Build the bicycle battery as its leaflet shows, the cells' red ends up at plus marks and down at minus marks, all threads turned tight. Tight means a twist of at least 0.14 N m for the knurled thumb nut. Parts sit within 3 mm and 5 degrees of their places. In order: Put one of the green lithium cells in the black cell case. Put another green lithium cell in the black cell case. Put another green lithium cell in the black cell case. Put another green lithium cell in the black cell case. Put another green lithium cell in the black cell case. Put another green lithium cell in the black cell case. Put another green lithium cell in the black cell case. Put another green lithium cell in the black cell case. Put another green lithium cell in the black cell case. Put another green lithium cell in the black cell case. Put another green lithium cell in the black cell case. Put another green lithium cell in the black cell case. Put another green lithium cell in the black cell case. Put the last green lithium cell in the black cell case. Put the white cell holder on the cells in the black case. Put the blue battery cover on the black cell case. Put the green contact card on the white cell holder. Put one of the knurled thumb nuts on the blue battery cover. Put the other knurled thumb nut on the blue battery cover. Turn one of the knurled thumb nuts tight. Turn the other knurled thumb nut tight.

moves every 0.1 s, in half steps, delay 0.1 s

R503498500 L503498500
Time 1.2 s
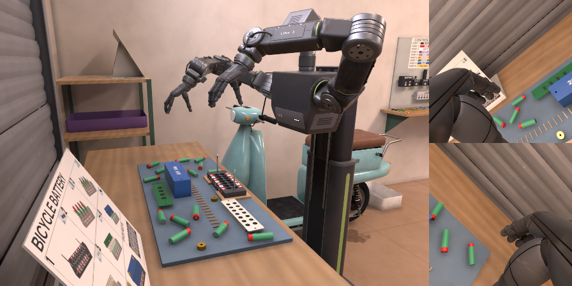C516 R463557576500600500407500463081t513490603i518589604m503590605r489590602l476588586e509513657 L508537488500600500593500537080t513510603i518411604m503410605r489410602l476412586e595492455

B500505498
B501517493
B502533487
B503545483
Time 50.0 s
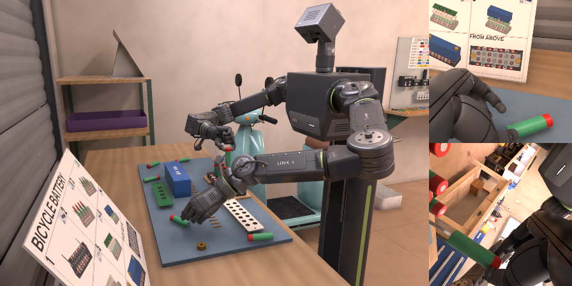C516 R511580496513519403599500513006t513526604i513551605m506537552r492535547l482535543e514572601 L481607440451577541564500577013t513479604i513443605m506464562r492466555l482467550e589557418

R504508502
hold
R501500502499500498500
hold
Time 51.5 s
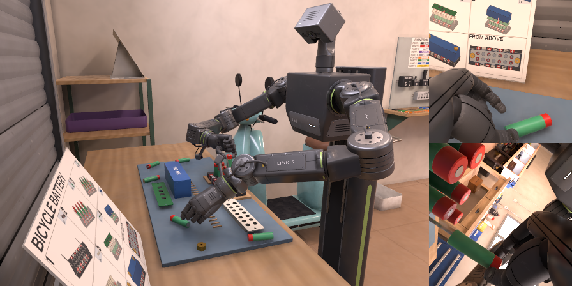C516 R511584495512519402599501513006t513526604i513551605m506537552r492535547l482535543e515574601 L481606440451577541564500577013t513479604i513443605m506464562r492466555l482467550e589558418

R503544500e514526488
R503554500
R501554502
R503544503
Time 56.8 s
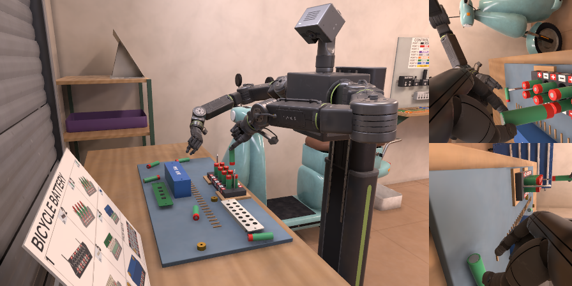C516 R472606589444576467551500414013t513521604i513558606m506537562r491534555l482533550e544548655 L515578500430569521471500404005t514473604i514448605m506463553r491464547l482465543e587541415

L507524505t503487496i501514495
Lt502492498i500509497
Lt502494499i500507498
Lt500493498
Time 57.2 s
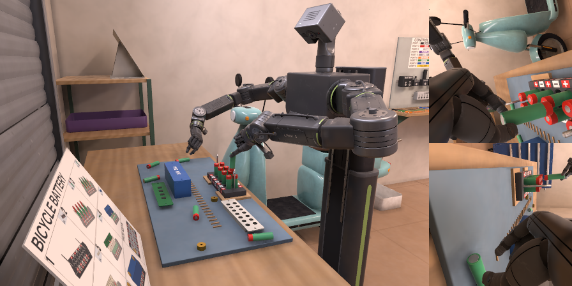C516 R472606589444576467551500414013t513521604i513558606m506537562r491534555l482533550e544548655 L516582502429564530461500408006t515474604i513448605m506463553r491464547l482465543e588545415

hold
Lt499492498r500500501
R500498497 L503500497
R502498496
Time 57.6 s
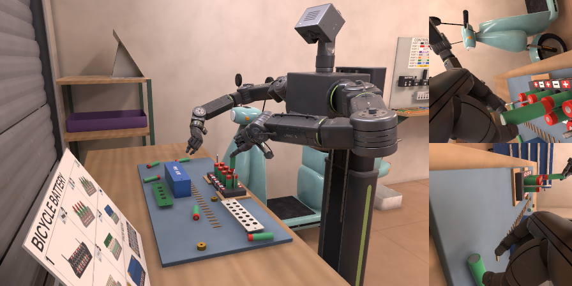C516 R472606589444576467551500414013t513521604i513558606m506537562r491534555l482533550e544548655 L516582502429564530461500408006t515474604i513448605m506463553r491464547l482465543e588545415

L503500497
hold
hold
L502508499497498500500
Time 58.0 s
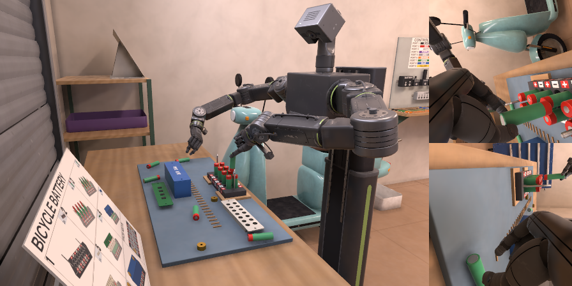C516 R472606589444576467551500414013t513521604i513558606m506537562r491534555l482533550e544548655 L516582501429564530461500408006t514474604i513448605m506463553r491464548l482465543e588545415

L503518497497494500500
L503534497
L503544497500496500500
L502554499
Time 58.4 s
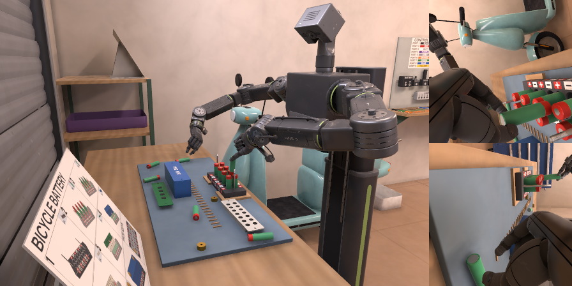C516 R472606589444576467551500414013t513521604i513558606m506537562r491534555l482533550e544548655 L516587501429565527464499407006t514474604i513448605m506463553r491464548l482465543e588546416

L503554500
L503542500t499493498e495514504
L503528500
hold
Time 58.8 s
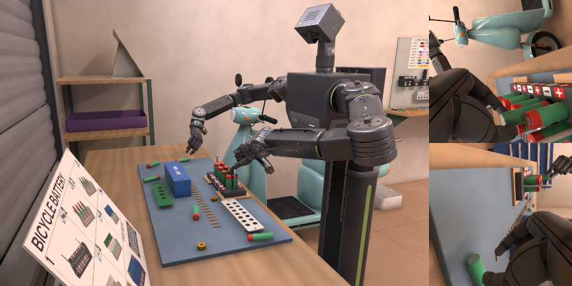C516 R472606589444576467551500414013t513521604i513558606m506537562r491534555l482533550e544548655 L516595501429565527464500407006t514474604i513448605m506463553r491464548l482465543e587549416

L502506499
hold
hold
hold
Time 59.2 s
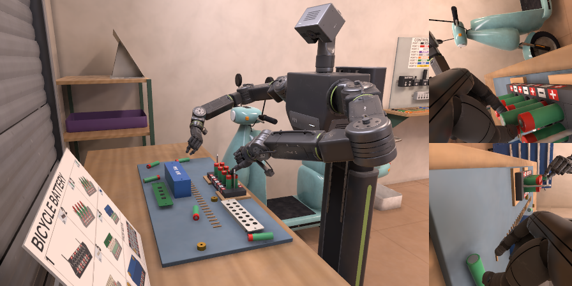C516 R472606589444576467551500414013t513521604i513558606m506537562r491534555l482533550e544548655 L516596501429565527464500407006t514474604i513448605m506463553r491464548l482465543e587550416

R499514498500502500500 L503502500t500494498i501506498
R496530495500504500500 L503506500t500498500i500502500
R495542494 Lt500501500i500499500
R495540494502504499500t500502500i500497500 L503504500501500502500t500501500i500499500
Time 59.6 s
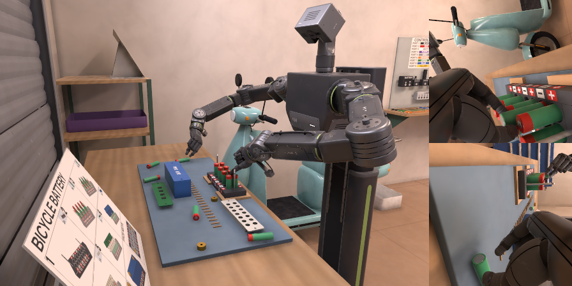C516 R471610588444577468549500413013t513521604i513558606m506537562r491534555l482533550e543551654 L516597501429565527464500407008t514475605i513447606m506463553r491464548l482465543e587550417

R497526497t500504500i500495500 L503500500t500502500i500498500
Rt500504500i500494500 L503498500500500500500t500502500i500498500
Rt500504500i500494500 L503494500t500502500i500497500
Rt500504500i500499499 L503486497
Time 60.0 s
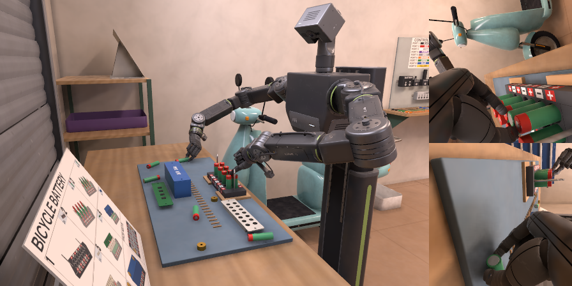C516 R470614588444577469548500412008t513525604i513553606m506537562r491534555l482533550e542552653 L516597501429565527464500407011t514477605i513444606m506463553r491464548l482465543e587550417

Rt500504499i501494498 L503462495500498500500t500501500m500500501r500500501l500500501
Rt501510497i502488496m500500498r500500498l500500498 L506436485499494498500t500501500i500499500m500501504r500500502l500500502
Rt501516494i503482493m500500497 L517424455499488496500m500500505r500502504l500501502
R503494497502502499500t502517494i503482493r500500497 L527428420498482494500t499501500m500500505r500501503l501502504
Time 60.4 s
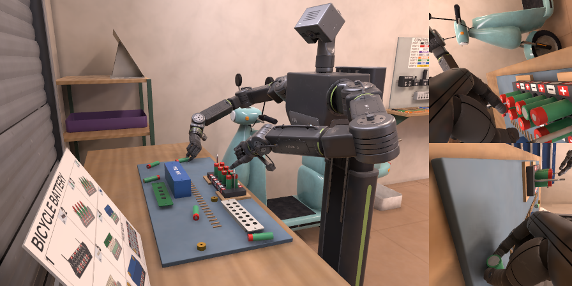C516 R470614588444577469548500412006t513526604i513552605m506537561r491534554l482533549e542552653 L516588498429566525467499406013t513478605i513443606m506463556r491464550l481466545e590546415

R510476484507508489500m500500497l501500498 L535454387499478493500m499500505r500500503l500501503
R514454464512516474500r500500498 L539484373499476493500m499500502r500500502l500500503
R525436437518526459500m500500497r500500498l501500498 L540510364499476493500m500500502l500500502
R533432418521532448500r500500498l500500498 L540526364498476491500m500500502r500500502
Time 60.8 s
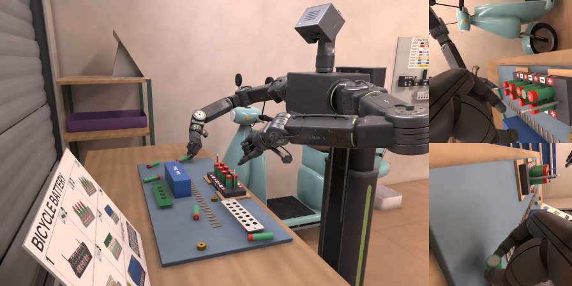C516 R472608583453585478541500409006t513526604i513551605m506537558r491534552l483533547e540551652 L523583477429569514480500402013t513479605i513442606m505463560r491465553l481467548e610542411

R538432405520536444500 L538538366498476491500l501500501
R540436398518538440500m500500498r500500498l500500498 L538544368498476491500r500500501
R543438396515538437500 L538550371499476493500r500501501l501500501
R543440396511538436500 L538554374499476493500
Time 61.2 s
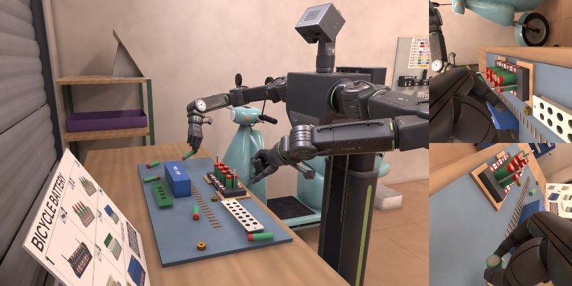C516 R480598566483598496520500402006t513526604i513551605m506537555r492534549l482533544e530551644 L529591454431572504494500400013t513479605i513442606m505463562r491465555l482467550e625539412

R543444396508536435500t501517494m500500498r500501498l500501499 L537560377499476493500
R544446397504536436500 L536562381498476491500
R544450397500536438500e449500433 L531562398498478491500
R544452400495538436500 L525556418499482493500
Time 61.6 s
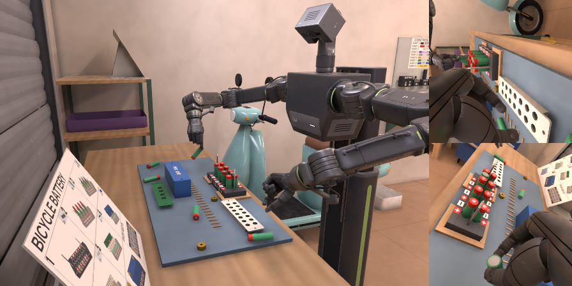C516 R489588548521598500498500400006t513526604i513551605m506537553r492534548l482534543e520552632 L535601433434575495508500400013t513479605i513442606m505463562r491466555l482467550e631538413

R544456403493538436500 L517536452499488496500
R543460406488538437500 L509518479
R542466410484536438500
R539476420482536442500 L501498502500498500500
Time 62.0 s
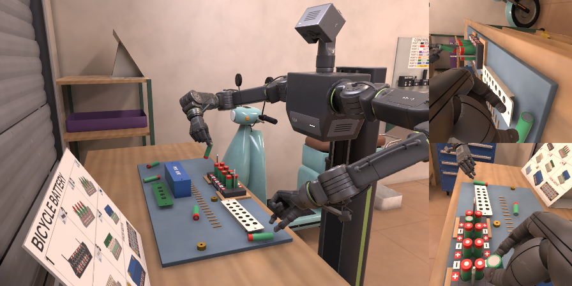C516 R497580530555582487476500403006t513526604i513551605m506537553r492534547l482534543e515554623 L537607426436576491513500401013t513479605i513442606m505463562r491466555l482467550e631538413

R531498440483530452500
R520520462486522465500
R510524484490514479500
hold
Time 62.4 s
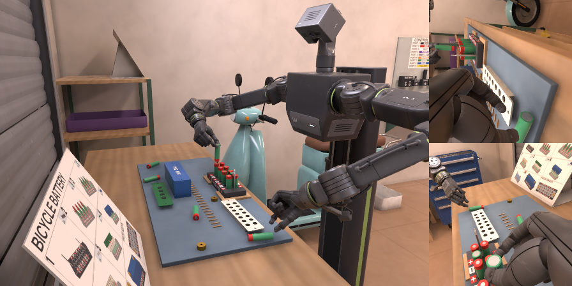C516 R502581521570565472462500407006t513526604i513551605m506537553r492534547l482534543e515560620 L537606426436576491514500401013t513479605i513442606m505463562r491466555l482467550e632538414

R501504502
hold
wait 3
R501498504 L501498504
hold
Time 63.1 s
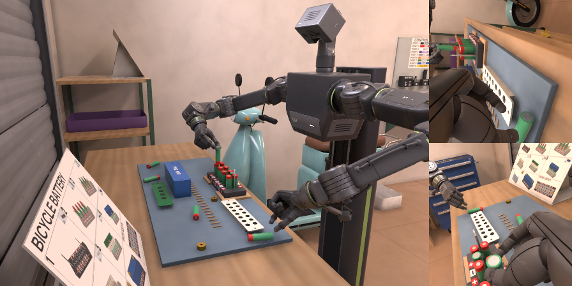C516 R502582521571564470461500408006t513526604i513551605m506537553r492534547l482534543e516561621 L537606426436576491514500401013t513479605i513442606m505463562r491466555l482467550e632538414

R501500504 L501498504
R501500504
Re497494500
hold
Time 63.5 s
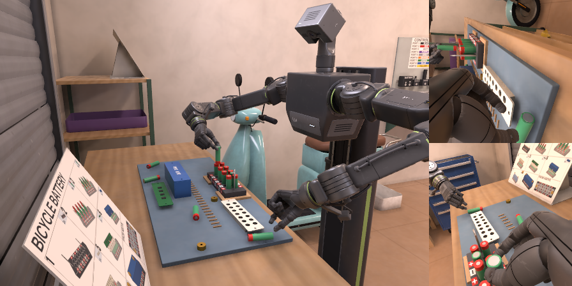C516 R502582521570564470461500408006t513526604i513551605m506537553r492534547l482534543e516560621 L537606426436576491514500401013t513479605i513442606m505463562r491466555l482467550e632538414

hold
R503506503502500499500 L498514501
R504518502503500497500 L493530501
R503534500 L490542501500502500500
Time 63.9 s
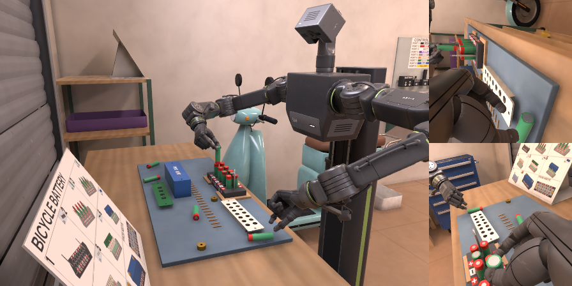C516 R502583521571564470461501408006t513526604i513551605m506537553r492534547l482534543e516560621 L537608426436576491514500401013t513479605i513442606m505463562r491466555l482467550e630539413

R501548502 L490540501t500497500i500503500
R501554502 L496526501t500495500i500506500
R503554503t502513496i502487496r500501500l500501499 L500512503498500501500t500495500
R503548503t501504499i501496499l500501500 Lt500495500i500506500
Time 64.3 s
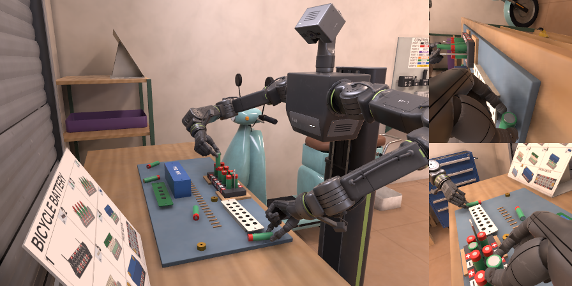C516 R502591521571564471461502408006t513526604i513551605m506537553r492534547l482534543e517564620 L535614426436576492513500401008t513476605i513446606m505463562r491466555l482467550e627541413

R503538503t500499500i500501500r500499500l500499500 Lt500499499i500503499
R501522502t500499500r500499500l500499500 L501498502t501492498i501509497m500500499r500500499l500500499
R501510502499500498500t500498500i500501500 Lt502485495i502514494m500500497r500500497l500500498
Rt500498500i500502500 Lt502481493i503517493
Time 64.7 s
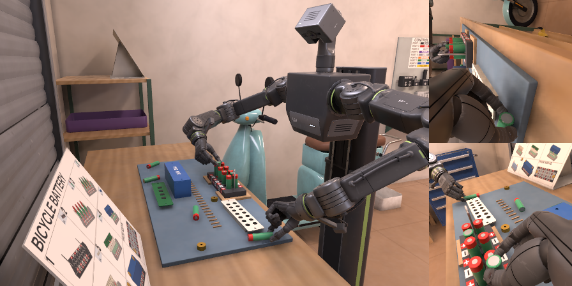C516 R502597521571564471461502408009t513524604i513554605m506537553r492534548l481534543e518567619 L535614426436576491513500401006t512475604i513449605m505463562r491466555l482467549e627541413

R501498502500500500500t500498500 L501494504500498497500i503516494m500500497l501500498
R501494502i500502500m500500503r500500502l500500502 L496476517501492486500t502482494m500500497r500500498l501500498
R498488504500502503500t500498500i500502500m500500505r500501504l501499503 L489452533505486472500r500500498
R490468516500516503500m500500505r500500504l501499505 L477432559509478458500i502517493m500500497r500500498l500500498
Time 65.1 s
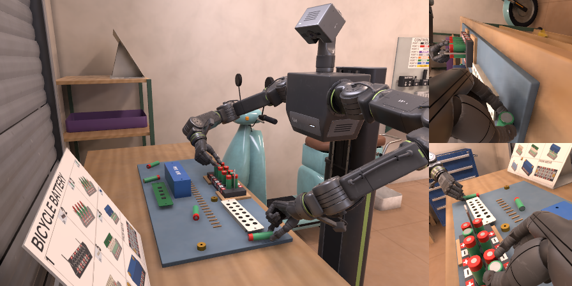C516 R502597521572564471461502408011t513523604i513556605m506537555r492534549l481534544e517566620 L535612428440579490516500401005t513474604i514449605m505463558r491466552l483467547e627540413

R473454533501532504500m500500502 L467424582511472448500
R450456558504552505500i500501500m499500502r500500502l500500503e525456573 L459424597515466443500m500500498r500500498l500500498
R427474578504564505500r500500502e537452584 L457424604518464440500m500500498r500499498
R413492592502572506500m500500502 L454428607522464442500
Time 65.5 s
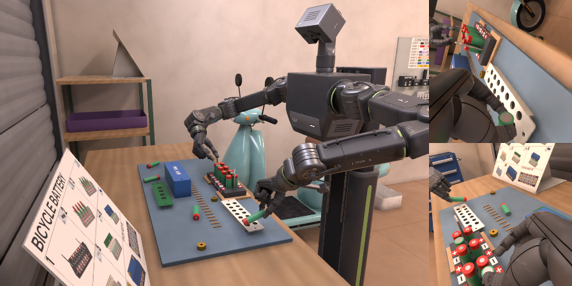C516 R496591527562566458442502418013t512521604i513557605m505537559r492534553l482533549e521560631 L530600441468594489532500405005t513474604i513449605m505463555r492466550l482467545e617541411

R407506597505576506500m500500502r500500502l500500501 L455432608526464444500
R404514600505576506500 L455438608529466444500m500499498r500499498l500499499
R402518598507576505500m500500502 L458442609533466446500e386494517
R401522599507576505500r500500501 L458446609534466448500
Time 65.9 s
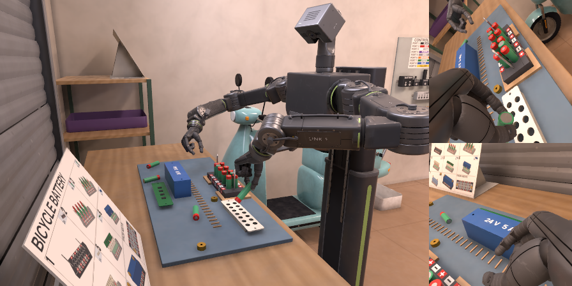C516 R478592543536569437412501452014t512521604i513558606m505537561r492534555l482533550e529553642 L523589460503600502551500414005t513474604i513449605m505462553r492465548l482466544e598542413

R401526597508576504500 L458450606537466451500
R401530597508576504500 L458458606539466454500
R401532594510578502500 L460464602544466455500
R404536591508578501500 L463476599545464457500
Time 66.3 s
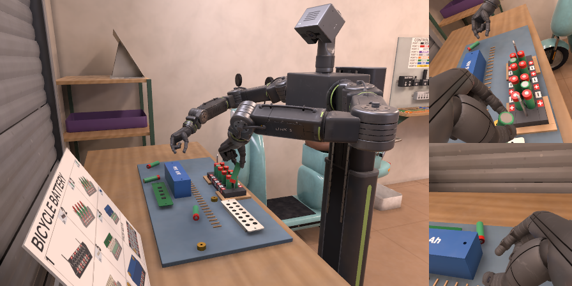C516 R459597560504572431400501495014t513521604i513558605m505537562r492534555l482533550e532553645 L516580480530592527567500426006t513474604i513449605m505462552r492465547l482466543e582542417

R406536587508578501500 L465488592546466458500
R417540578508576501500 L472514576544468465500e468536521
R431540564508572501500 L480532556538474473500
R457528542506550500500 L490532532526482484500
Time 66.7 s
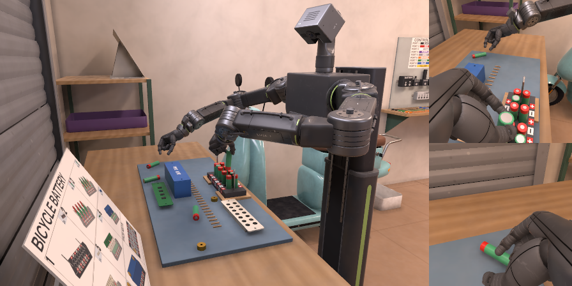C516 R442603575475576439408501539014t513521604i513558605m505537562r492534555l482533550e530559642 L510579496542572556580499440006t513474604i513449605m505462552r492465547l482466543e574548422

R480514520
R497504505503510500500
L504500499501498502500
hold
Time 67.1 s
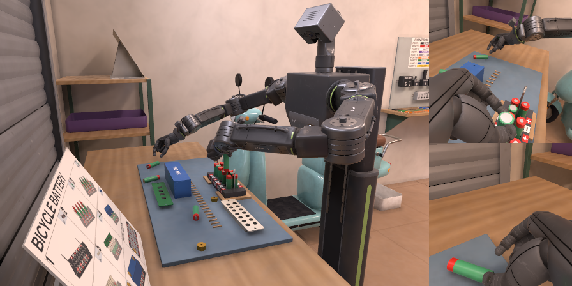C516 R438606579465577446416500554014t513521604i513558605m505537562r492534555l482533550e529562640 L509582500542564564583500445006t513474604i513449605m505462552r492465547l482466543e574550422

hold
hold
hold
R503498497e495494497 L503500497
R502498496
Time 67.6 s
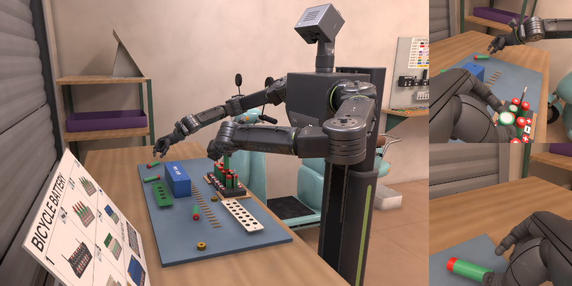C516 R438606579465577446416500554014t513521604i513558605m505537562r492534555l482533550e529561639 L509582500542564564584500445006t513474604i513449605m505462552r492465547l482466543e575550422

hold
hold
hold
R502514496 L504508499500504503500
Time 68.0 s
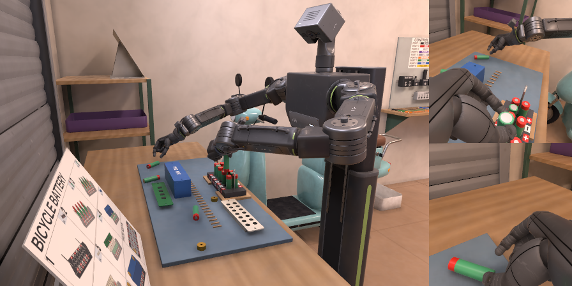C516 R438606578465577446416500554014t513521604i513558605m505537562r492534555l482533550e529561639 L509582499542564564584500445006t513474604i513449605m505462552r492465547l482466543e575550422

R499530493 L506518498501506504500
R498542491 L506532498500506503500
R496540493t500502500i500497500 L503544497
R500526494498500501500t500504500i500495500 L503550500
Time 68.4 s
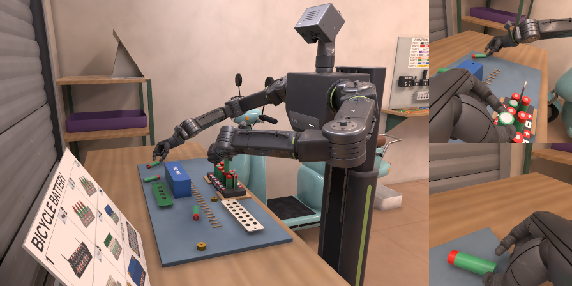C516 R437612577465577446416500554013t513521604i513557606m505537562r492534555l482533550e528564637 L509587499543565563582502443006t513474604i513449605m505462552r492465547l482466543e575553423

R502512499t500504500i500495500 L503552500
Rt500504500i500494500 L503542500
Rt500504500i500494500 L503530500t501487496i502513496r500499500l500499500
Rt500502500i500496499 L502522499t501495499i501504499r500499500
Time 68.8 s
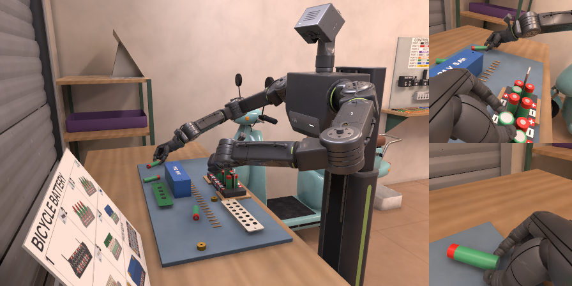C516 R437614577465576446416500554008t513525605i513552606m505537562r492534555l482533550e528565636 L509595499543565563582501443006t512474604i513449605m505462552r492464547l482466543e575557424

Rt501509497i502490496m500500498r500500498l501500499 L503516500t500501500i500499500r500501500l500501500
Rt501516494i503484493m500500497l501500498 L503510500t500501500i500499500r500501500l500501500
R503496497502496499500t502518493i503484493r500500497 L503504500498500501500t500502500i499499500
R508480494507484496500t502519494i503484494m500500497l501500498 Lt501502500i500498500
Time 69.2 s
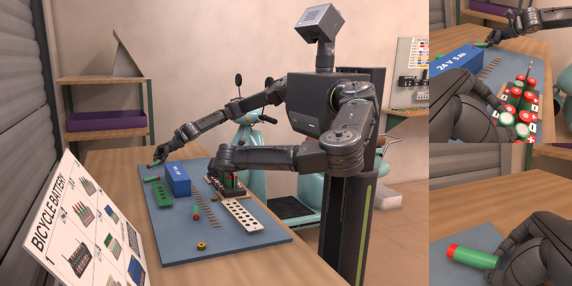C516 R437614577466577446416500554006t513525604i514551605m505537560r492534553l482533548e528565636 L509597499543565563582501443009t512476604i513447606m505462552r492465547l481466543e575558424

R514462488515468493500r500500498l500500498 L503498500501500502500t501503500i500498500
R524450479523452491500m500500497r500500498l500500498 L503494500t500502500
R534446472528442490500t502517494i500482493r500500498l500500498 L502488499498500501500i500499500
R541446465531436490500 L495474491487494506500i500498500
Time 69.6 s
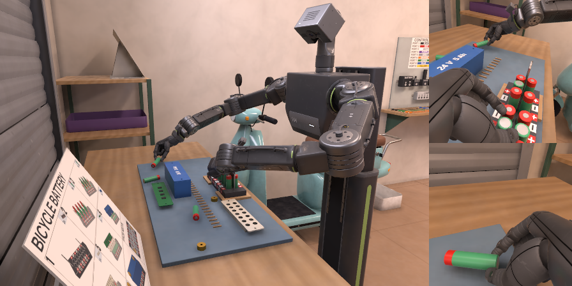C516 R441608574482584449405499532005t512527604i514552605m505537557r492534551l482533546e527558638 L509597499542565563582502443012t513478604i513445606m505462552r492465547l481466543e575558424

R546446461530434493500t503516495i502482493m500500498r500500498l500501498 L489464481472486513500m500501504r500502502l500500501
R550448457531434497500 L479470468456478522500m500502506r500501505l501501504e502426480
R553450458531434500500 L471482459445474525500m500501506
R555450456532434504500t503517494m500501498r500501498l500501499e485470492 L463498453437472524500m500500505r500500503
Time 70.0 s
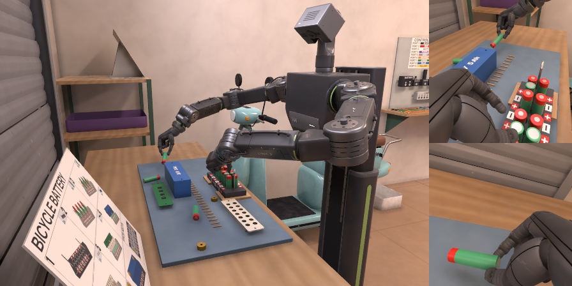C516 R449599567502593463400499494006t512526604i513551605m505537555r492534549l482534544e525552639 L505593494529582550588499452012t512479604i513443606m505464558r492466551l482467546e576547421

R555452456531434505500e484470490 L459506448436472523500m500500504r500500502l500500501
R557454452531436508500 L456514448433472520500m500500502r500500502l500500501
R558456454530436511500 L456518448432472516500m500500502l500500501
R559456452529436515500r499501499 L453520448429470512500r500500502l500500501
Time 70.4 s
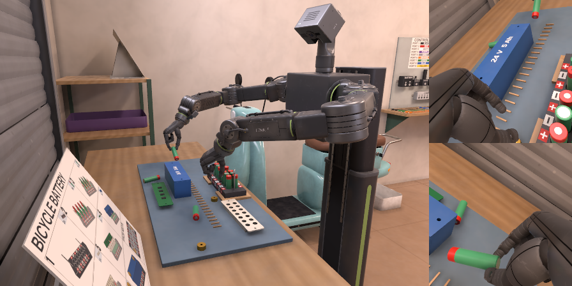C516 R459592560507598484410499456006t513526604i513551605m506538553r492535547l482535543e523547638 L497596484513598518595493469013t512479604i513443606m505464561r492466554l482467548e572537422

R561456454527434516500 L453524448430470510500l500500501
R561458454524434519500 L452528449428470508500l500500501
R562460453524434522500 L453532451427470504500l500500501
R562462456521436524500 L458538457428472498500l500500501e417496581
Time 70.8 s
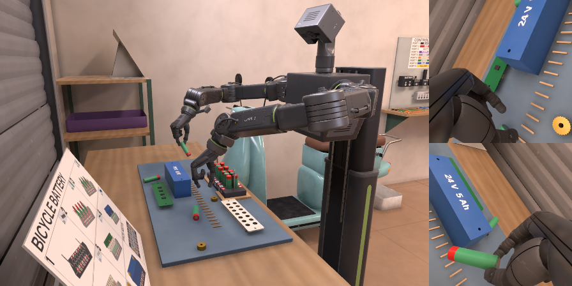C516 R469585553498600501434499425006t513526604i513551605m506538553r491536547l482535543e521545636 L488601473509597478599489490013t512479604i513443606m505464562r492466555l482467549e561534430

R565464456519436526500 L465540464434472496500e417496591
R563464457515436527500e491482489 L478530477452482496500e442498570
R563466457512436529500
R563466457509436529500
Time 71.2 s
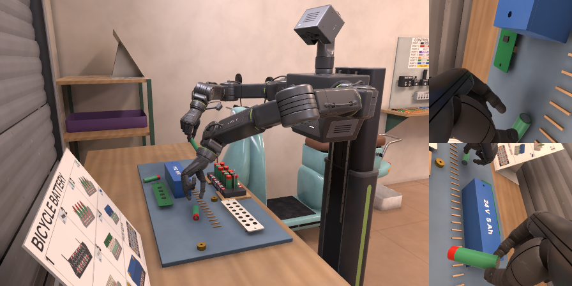C516 R479578545480598507467500405006t513526604i513551605m506538553r491536547l482535543e520542634 L483606468515586451599486506013t512479604i513443606m505464562r492466555l482467550e551533442

R566470457507436530500
R563472460503436531500
R561476461500436531500
R560480462496436529500
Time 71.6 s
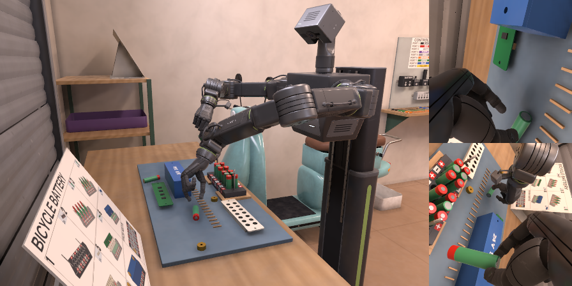C516 R489573538460592498506500400006t513526604i513551605m506538553r491536547l482535543e519541634 L484606467516586451599486507013t512479604i513443606m505464562r492466555l482467550e550533442

R558482464493436529500
R557486465490436529500 L502498499
R555490466488436529500
R554498468485436529500e504508505
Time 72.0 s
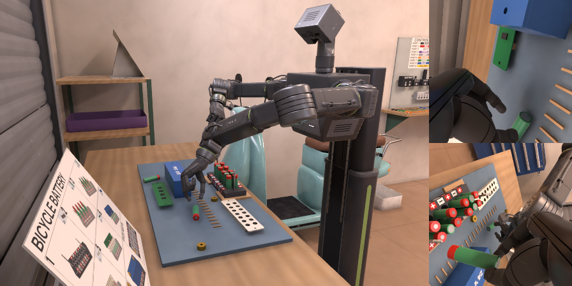C516 R498571531449583476543500410006t513526604i513551605m506538553r491536547l482535543e519542634 L484606467516586451599486507013t512479604i513443606m505464562r492466555l482467550e550533442

R551506470481436527500e505516503
R546518471478436524500
R542534475478438521500
R529554481482450515500
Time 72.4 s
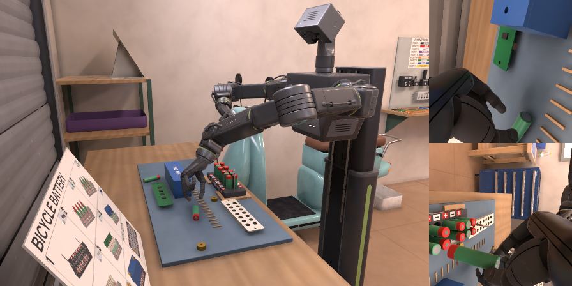C516 R507573525452570447574500433006t513526604i513551605m506538553r491536547l482535543e520546635 L484606467516586451599486507013t512479604i513443606m505464562r492466555l482467550e550533442

R518564490486466512500
R507550496491482505500
R504526499
hold
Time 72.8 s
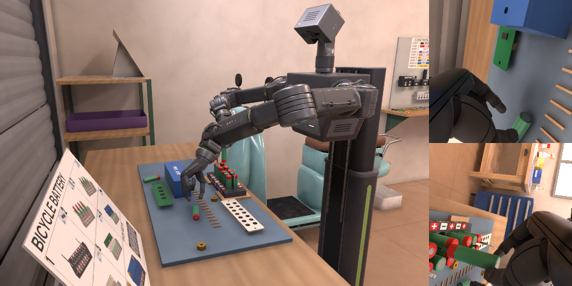C516 R509582523459564436584499445006t513526604i513551605m506538553r491536547l482535543e522552635 L484606467516586451599486507013t512479604i513443606m505464562r492466555l482467550e550533442

hold
hold
R503506497504500502500 L503516497
R502516496507500499500t500517494r500501500 L503532495
R502532496 L505542493
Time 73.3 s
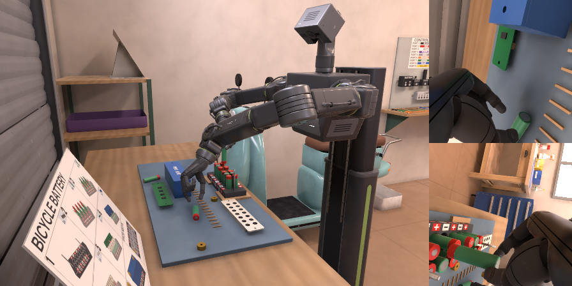C516 R509583523458565437584501446006t513526604i513551605m506538553r491536547l482535543e521553634 L484608467516586451599486507013t512479604i513443606m505464562r492466555l482467550e550535442

R503544497 L505540493t500497500i500504500
R503552500501500502500 L503526495t500495500i500506500
R503554500t501513496i502487495 L503514497498500501500i500506500
R503548500t501504499i501495499 Lt500496500i500506500
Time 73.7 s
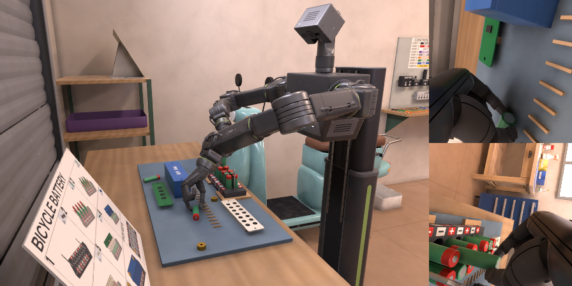C516 R509592523459566438584501446006t512526604i513551605m506538553r491536547l482535543e522556633 L484613466515586451599486507007t512476605i513447606m505464562r492466555l482467550e550538443

R503538500t500499500i500501500e502510499 L504502499500500500500t501497499i501505498
R503524500502500499500t500499500i500501500 Lt501491497i502511496m500500498r500500499l501500499
R502510499t500499500i500502500 L504502499500500500500t502484495i503517493m500500497r500500497l501500498
Rt500498500i500502500 Lt502482494i503518493
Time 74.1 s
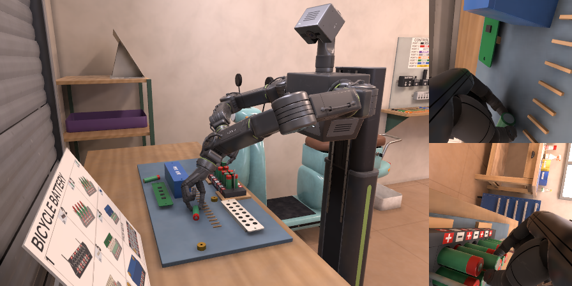C516 R509597523459567438584501446009t512524604i513554606m506538553r491536547l482535543e522558633 L484614466515585450599486507006t512475604i513449605m506464561r492466554l482467549e550538443

Rt500496500i500503500 L504496502503500500500m500500497l501500498
R503494500498500501500t500498500 L509476508517502501500r500500498l500500498
R503486500500502500500 L515452518534504503500m500500497r500500498
R501466507503512497500e500496500 L524432535552506506500t502488497i502512496r500500498l500500498e549470443
